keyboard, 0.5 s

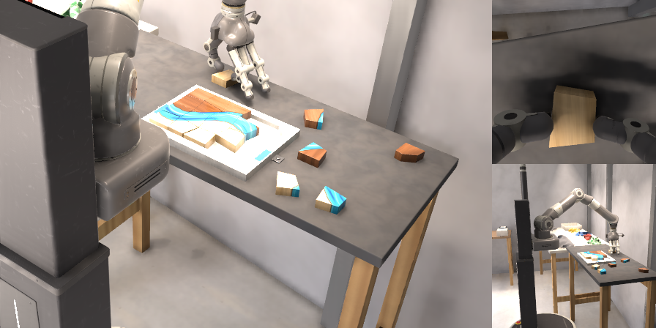R 29 902 1623, -1 100 0, 69 1 -72, 36, tips 0 -31 158, 30 115 165, 0 28 160, -30 115 164. Base. Camera 926, 5 59 81, 100 -9 0

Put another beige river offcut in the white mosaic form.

> a1 r35 s26 e6 x15 index 0 -12 8 ring 0 -12 7
